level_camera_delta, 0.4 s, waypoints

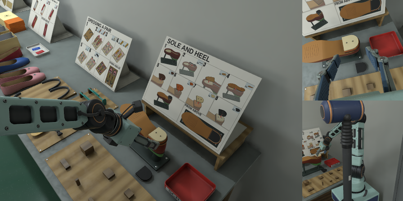R -24 592 494, 44 79 42, 69 0 -73, 75. Base. Camera 797, 0 66 75, 100 1 0

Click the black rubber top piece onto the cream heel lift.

R480528479501500498500 B500500500
